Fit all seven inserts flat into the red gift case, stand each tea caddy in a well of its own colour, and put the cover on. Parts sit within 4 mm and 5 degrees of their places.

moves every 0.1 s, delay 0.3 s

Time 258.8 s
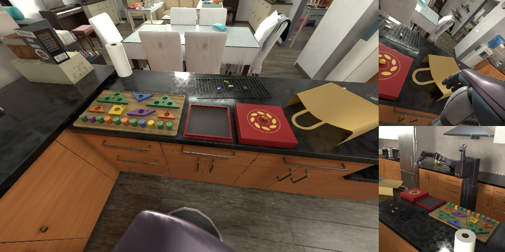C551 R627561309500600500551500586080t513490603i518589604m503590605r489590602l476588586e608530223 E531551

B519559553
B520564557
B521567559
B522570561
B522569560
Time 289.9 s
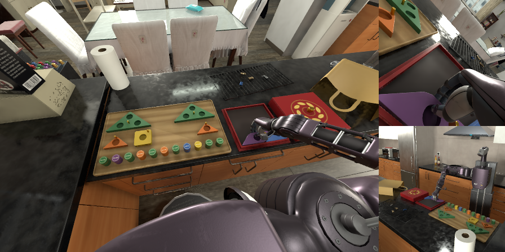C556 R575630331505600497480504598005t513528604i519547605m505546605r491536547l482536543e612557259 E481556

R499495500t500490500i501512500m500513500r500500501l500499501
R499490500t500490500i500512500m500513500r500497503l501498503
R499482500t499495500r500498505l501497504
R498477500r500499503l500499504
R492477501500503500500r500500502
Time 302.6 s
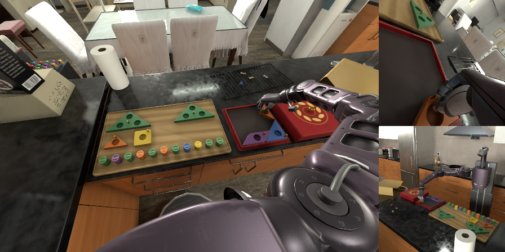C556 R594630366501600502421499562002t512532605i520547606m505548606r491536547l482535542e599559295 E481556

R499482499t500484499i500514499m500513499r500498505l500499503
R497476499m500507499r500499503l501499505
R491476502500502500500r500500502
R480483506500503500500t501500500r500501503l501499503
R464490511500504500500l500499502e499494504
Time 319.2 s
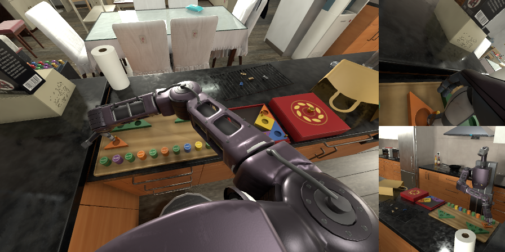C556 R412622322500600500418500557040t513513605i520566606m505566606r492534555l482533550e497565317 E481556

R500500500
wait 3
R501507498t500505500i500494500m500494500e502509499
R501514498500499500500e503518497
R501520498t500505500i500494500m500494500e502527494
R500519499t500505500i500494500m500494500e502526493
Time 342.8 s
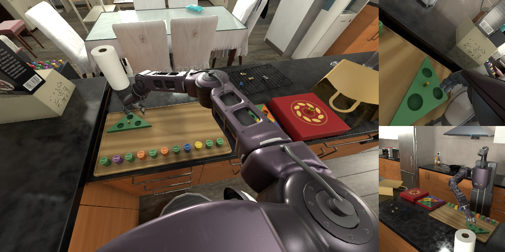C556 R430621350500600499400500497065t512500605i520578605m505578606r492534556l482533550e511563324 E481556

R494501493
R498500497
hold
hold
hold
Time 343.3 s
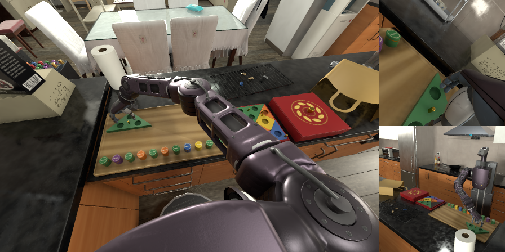C556 R423622344500600500402500482065t512500605i520578605m505578606r492534556l482533550e503565320 E481556

R500506499
R500513499
R500519498
R500519499
R500515499
R500511499
hold
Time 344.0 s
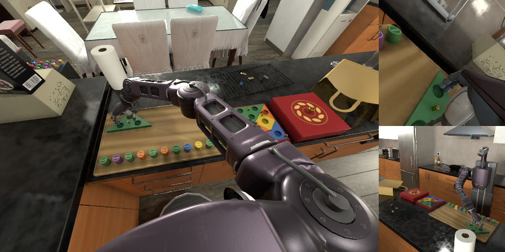C556 R423627344500600500402500482065t512500605i520578605m505578606r492534556l482533550e501569319 E481556

hold
hold
R499501499t501504500i500494500m500496500
R500501499501500501500
Rt500504500i500494500m500495500
R500500499t500504500i500494500m500495500
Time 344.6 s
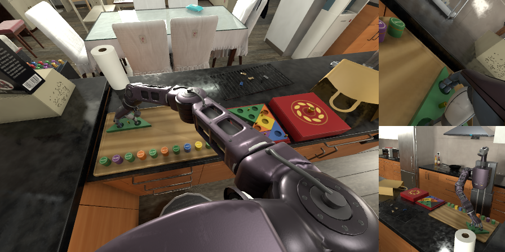C556 R423631344500600500402500482064t512501605i520578605m505578606r492534556l482533550e501571318 E481556

Rt500504500i500494500m500495499
Rt500504500i500495500m501495499
Rt500499500i501500500m501495500
Rt500504500i500499500m500499500r500500499
Rt501509500i500496500m499498500r500500498l501500499
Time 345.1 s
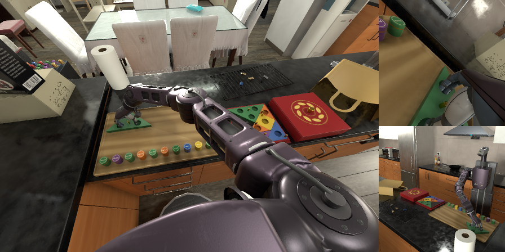C556 R423631344499600500402500482050t512506605i519568605m505570605r492534556l482533550e501571318 E481556

Rt501514499i500494500m499496499r500500497l501500498
hold
R500499499t501513499i500493499m500494499r500500498l501500498
R500496499r500500498l501500498
R500492499r500500498
R500483499r500500498l500500498
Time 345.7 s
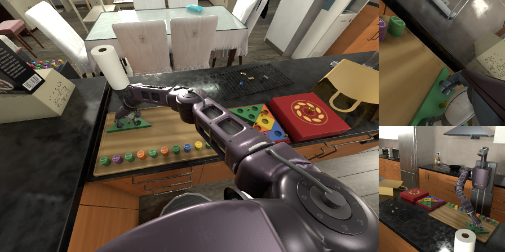C556 R423631344499600500402500482048t513508604i520568605m505569605r492534553l483533547e501571318 E481556

R501476499
R508472502500502500500r500500498l500500498e514479512
R518473507500506500500
R534481515500511500500
R548489521500516500500r500501498l500501499
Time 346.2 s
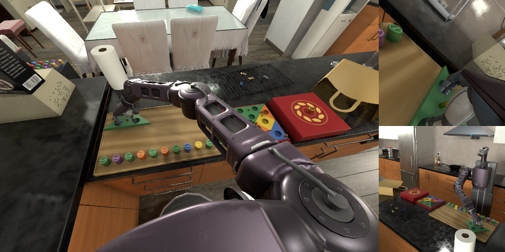C556 R424623344500600501401500483048t513508604i520568605m506569605r492534550l483533545e504566321 E481556

R562495525499520500500
R570496526499523500500e567481511
R574496525500525500500e568477505
R574496522500525500500e564477499
R574497518500525500500m499494499r499501499l500501500
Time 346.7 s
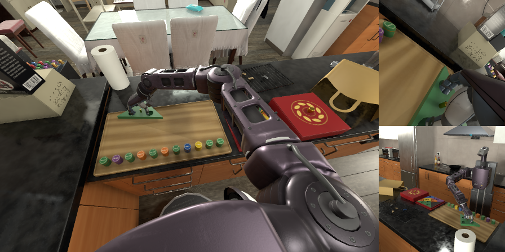C556 R447618354500600500400499510048t513508604i520568605m506569605r492535548l482534543e530558328 E481556

R574497514499525499500
R573499508499525499500
R573499503499525499500
R573500497500525500500
R573500492500525500500e557500468
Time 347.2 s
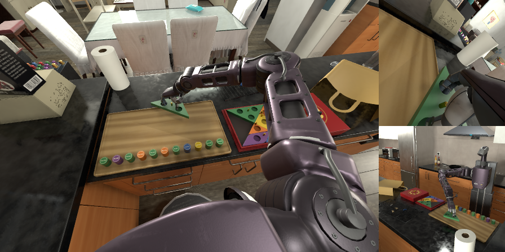C556 R482618363500600500413500549048t513507604i520568605m505569605r491535547l482535543e559550325 E481556

R574501486500525500500
R572501482500524499500
R573502476499525499500
R572503473499525499500
R570503471499524500500
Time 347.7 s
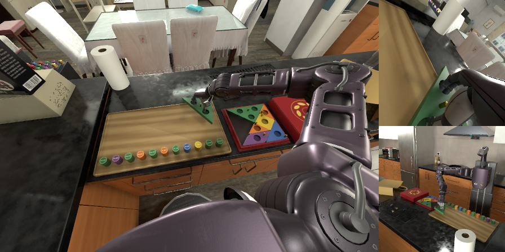C556 R521618358499600501442499582048t513507604i520568605m505569605r491535547l482535543e587550309 E481556

R564504472500521499500
R554506475499518499500
R541507480499514499500
R528506486499510500500
R517504491500506500500
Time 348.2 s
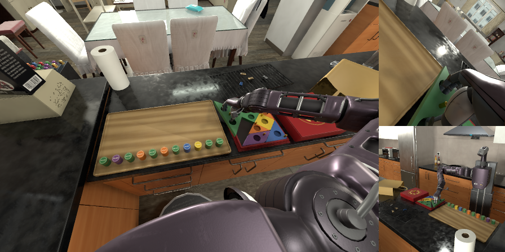C556 R549619347499600501472499596048t513507604i520568605m505569605r491535547l482535543e605553284 E481556

R508502496
R502501499500501499500
R499500500
hold
hold
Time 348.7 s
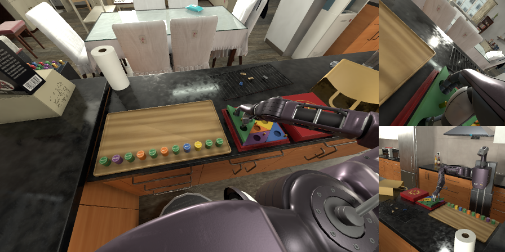C556 R557621343499600501482499598048t513507604i520568605m505569605r491535547l482535543e608554276 E481556

hold
hold
R499500500
hold
R499500500
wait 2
R499502499
R499505499500500501500
R499510499
R499512499500500501500
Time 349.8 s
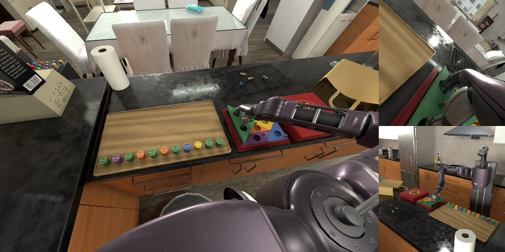C556 R557622343500600500482500598048t513507604i520568605m505569605r491535547l482535543e608554277 E481556

R499511499
R499508500
R501504501
R503502501
R502501500
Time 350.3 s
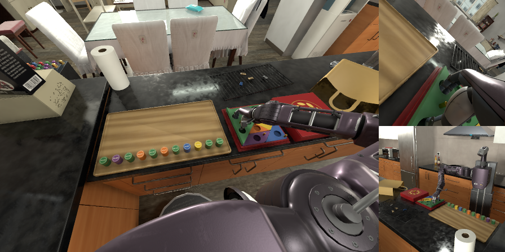C556 R557627343499600500482500598048t513507604i520568605m505569605r491535547l482535543e607554278 E481556

R500501500
R499503499500500499500
R498505500500500498500
R498507499501500496500
R497506500501500496500
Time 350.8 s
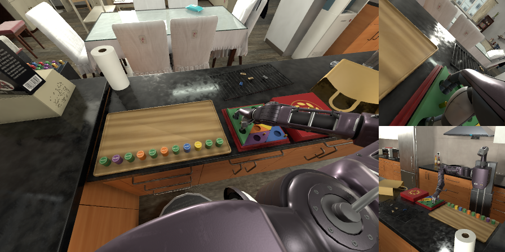C556 R558628343499600500482499598048t513507604i520568605m505569605r491535547l482535543e607554279 E481556

R497504499501500497500
R497502499500500498500
R498501499
hold
hold
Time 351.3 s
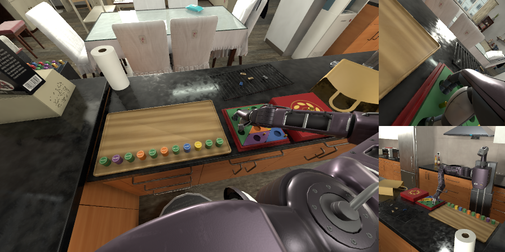C556 R558630343504600501482499598048t513507604i520568605m505569605r491535547l482535543e606555281 E481556

hold
R499500500t500506500i500497500m500497500
R499501500t500499500i500499500m500499500
Rt500498500i500502500m500502500
R499500499t500496500i500504500m500505500
R499495499t500493500i500510500m500509500r500500501l500500501
R499490499t500495500r500498503l501498502
R499481500t500498500i500505500m500504500r500499505l500499504
R499476499r500499503l500499503
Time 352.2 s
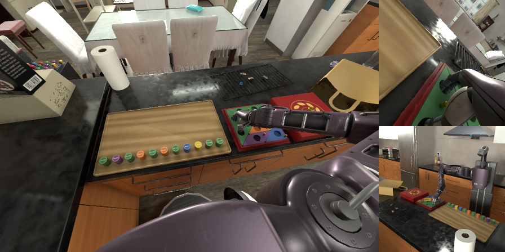C556 R557631343504600501482500598058t513502605i520573605m506574605r491535547l482535543e606555281 E481556

R494477494500495500500t500501500r500500502
R486482488500489500500r500500502l500500501e503501487
R474488478499479501500l500500501e503503489
R465492469498471501500r500500502l501500501
R458497462498464501500r500500502l501500501
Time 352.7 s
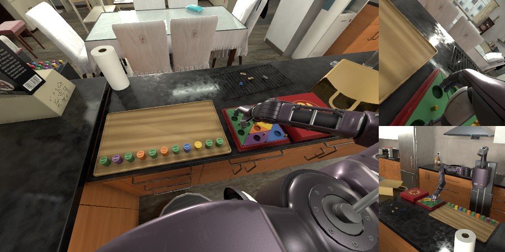C556 R555621341504600501476500597064t513501605i520578605m506578605r491534552l482533547e608554277 E481556

R456501460499462502500l500500501
R460504465499467502500r500500502l500500501
R468506471499473502500r500500501l500500501
R477506480499481501500
R486504487499488501500l500500501
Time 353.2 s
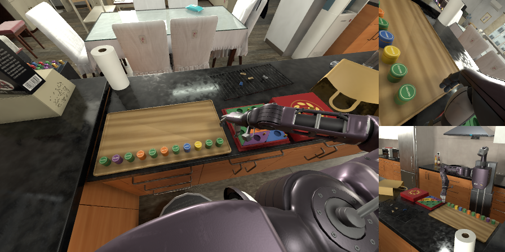C556 R538620325501600501430500572064t513501605i520578605m506578605r491534555l482533549e608554276 E481556

R492502493
hold
hold
R499500500500500500500l501500500
hold
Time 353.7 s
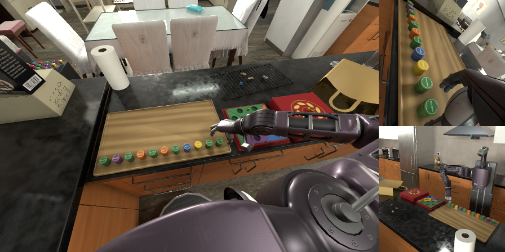C556 R531621319500600500418500557064t513501605i520578605m506578605r491534555l482533550e607554279 E481556

R499503500t500505500i500495500m500495500
R499509500
R499513500t500505500i500495500m500495500
R499515500t500505500i500495500m500495500
R499512500500499500500i500495500m500495500
R499508499t500504500i500495500m500495500
Rt500504500i500495500m500495500
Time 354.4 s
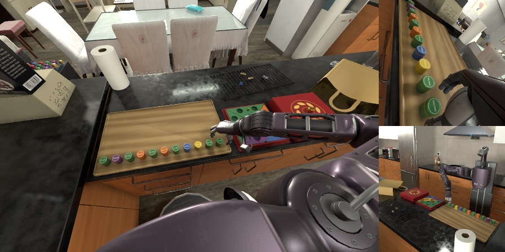C556 R531625319500600500418500557054t513506605i520572605m506573606r491534555l482533550e606555281 E481556

R499501499t500504500i500495500m500495500
Rt500504500i500495500m500494500
Rt500504500i500495500m500494500
Rt500504500i500495500m500494500
Rt500504500i500495500m500494500
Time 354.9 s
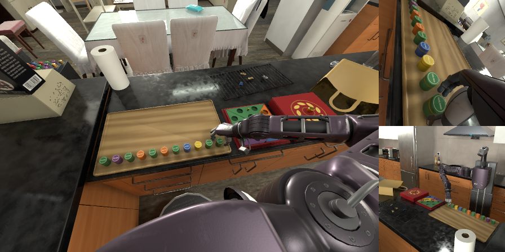C556 R531628319500600500418500557038t513512605i520564605m506564606r491534555l482533550e606555282 E481556

R499500500t500504500i500495500m500494500
Rt500505500i500495500m500494500
Rt499500500i500495500m500500499
Rt500503500i500499500m500497499
Rt500509498i500498499m500495498r500500499l500500499
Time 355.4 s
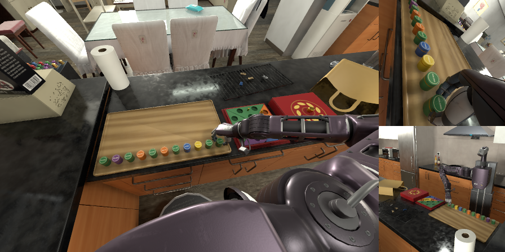C556 R531628319500600500418500557028t513516605i520557605m506557606r491534555l482533550e606555282 E481556

Rt501514497i499497498m499493498r500500497l500500498
R499498500i499496499
R499493500i499495499m499493498l501500498
R499485500i500494499r500500498l501500498
R499475499r500500498
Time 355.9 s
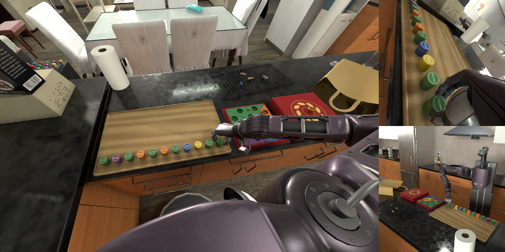C556 R531628319500600500418500557026t513517604i520556605m505556606r492534554l482533548e606555282 E481556

R501472502
R505476509500499500500t500513497m500492497r500500498l500500498
R512484518500497500500r500500498
R520489529500495500500r500500498l500500498
R527492540500494500500i499494498r500501498l500501499
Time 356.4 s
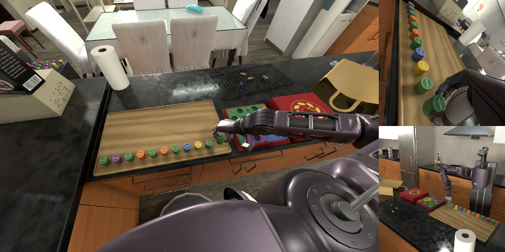C556 R532618320500600500418500557025t513517604i520556605m505556606r492534551l483533546e608554278 E481556

R533495548500493500500
R536497552500492500500
R537499553500491499500
R535501551501491499500r500501499l500501499
R534503549501491500500
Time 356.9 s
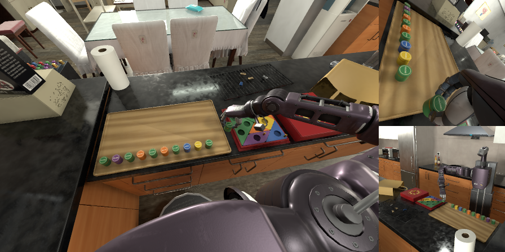C556 R544614337500600500413500549025t513517604i520555605m505555606r492534548l482534544e607553280 E481556

R529505542501493500500
R524507535501494499500e483499530
R518507525501496499500e486497524
R512504516e489499516
R506502508500499499500
